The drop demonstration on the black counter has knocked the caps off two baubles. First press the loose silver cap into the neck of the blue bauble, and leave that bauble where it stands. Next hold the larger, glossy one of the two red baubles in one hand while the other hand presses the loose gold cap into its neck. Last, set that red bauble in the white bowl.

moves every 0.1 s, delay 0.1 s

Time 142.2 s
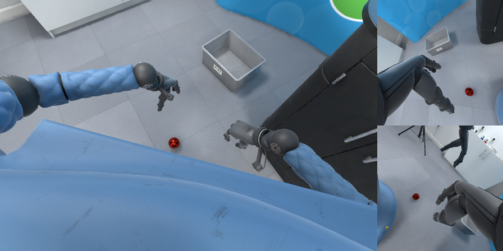C568 R545670300500600499430501572011t516527623i525565625m506544575r487540567e603602222 L482665344489598481450478416096t517513622i529395624m506393625r482393621e408588302 E515569

R499519499e501521502 L500519499e499525500
R500520499e502521502 L500520499e500525500
R500519499e502521502 L500518499e500525500
R500518500e502520502 L500517500e499524500
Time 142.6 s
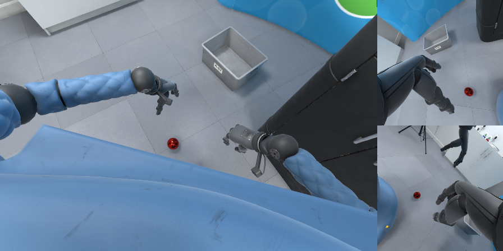C569 R542677297500600499429501571011t516527623i525565625m506544575r487540567e601609221 L478672340489598481451478416096t517513622i529395624m506393625r482393621e403596297 E515569

R500518500e502520502 L500518500e500524500
R500518500e502520502 L500518499e500525500
R500519499e502520502 L500519499e500526499
R500517500501500500500e503520502 L500518499e500526498
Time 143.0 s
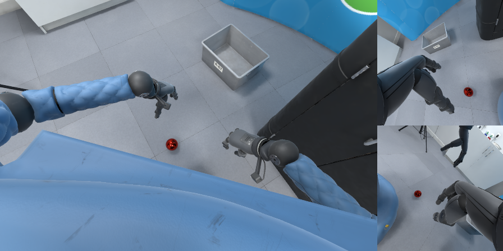C569 R539670292500600499429501571011t516527623i525565625m506544575r487540567e600603215 L476665335489598481451478416096t517513622i529395624m506393625r482393621e400592291 E515569

R500514500e503520502 L501514499e499525499
R500510500e503518502 L500510500e499522499
R500506500e502511502 L500505500501500500500e500516498
Re501504502 Le501508496
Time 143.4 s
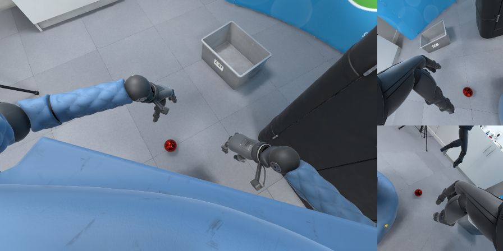C570 R536670282500600499429500571011t516527623i525565625m506544575r487540567e598605206 L472666325489598481451478416096t517513622i529395624m506393625r482393621e396596280 E515569

hold
hold
L500500500
hold
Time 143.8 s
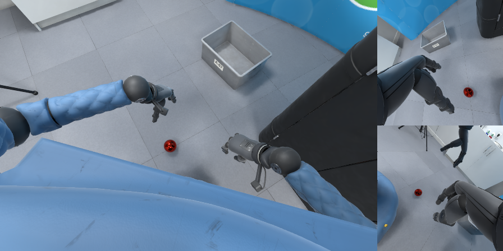C570 R535669282500600500429500570011t516527623i525565625m506544575r487540567e598604206 L472664324489598482451479415096t517513622i529395624m506393625r482393621e395596278 E515569

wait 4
L500500499
R500503499 L500503499e502506498
R500508499e501508503 L500508499e503514495
R500514499e502514503 L500514499e503521495
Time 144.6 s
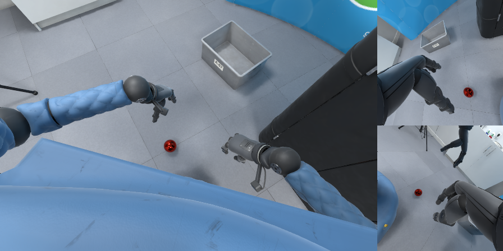C570 R535670282500600500429500571011t516527623i525565625m506544575r487540567e598604206 L472665324489598482451479415096t517513622i529395624m506393625r482393621e396597278 E515569

R500518499e502518503 L499519499e502526495
R499523499e501521503 L499523499499500500500e503528495
R499525499500500500500e500522504 L500525499e504528496
R500522499e501521503 L500522499e503526498
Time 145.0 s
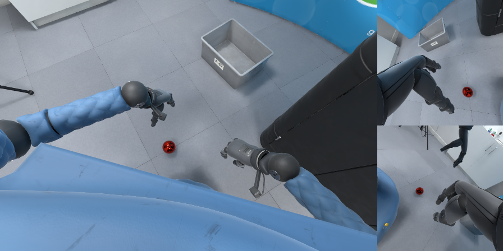C569 R539669282500600499429500571011t516527623i525565625m506544575r487540567e602602207 L476664325489598481451478416096t517513622i529395624m506393625r482393621e401598277 E515569

R500519499e502520503 L500519499e501524499
R500518499500500500500e502520503 L500519499e501523500
R500519500e501521503 L500520499e501524499
R500520500e501521502 L500519500e502524499
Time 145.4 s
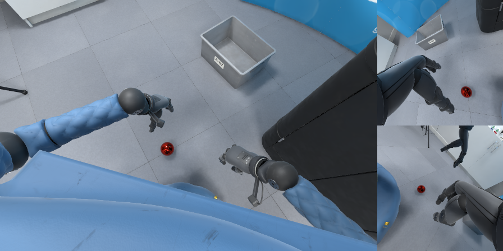C569 R538670278500600499429500571011t516527623i525565625m506544575r487540567e602602204 L474665321490598481451478416096t517513622i529395624m506393625r482393621e400600271 E515569

R500518499e501520502 L500517499e501523500
R500517499e502520502 L500517499e501523500
R500520499e501520503 L499520499e502524499
R500519500e501520503 L500519499e502524499
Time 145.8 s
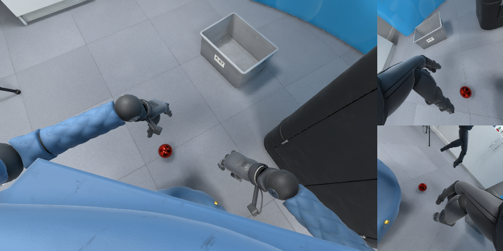C569 R535672273500600499429501571011t516527623i525565625m506544575r487540567e600604199 L472667316489598481451478416096t517513622i529395624m506393625r482393621e397603266 E515569

R500518500e501520503 L500518500e502523499
R500518500e501519502 L500517500e502523499
R500518500e501519502 L500517500e503523498
R500517500e502519502 L500517500e503523497
